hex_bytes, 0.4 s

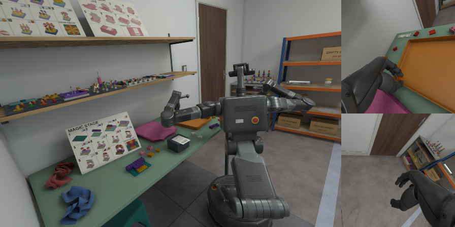R 801 515 1500, 0 100 0, 7 0 100, 44, tips 15 17 125, 24 76 125, 6 76 125, -10 40 66, -21 39 60. L 18 520 1446, 0 100 0, 14 0 -99, 7, tips 15 -33 124, 24 -55 125, 6 -57 126, -10 -43 56, -22 -42 51. Base. Camera 648, -3 34 94, 100 9 0

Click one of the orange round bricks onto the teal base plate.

8008008008008008008AE8008008008008008008008008008008008008008008008E290E79280980DA61FFF7FD7E57F37F4808800800800800800800800800800800800800800
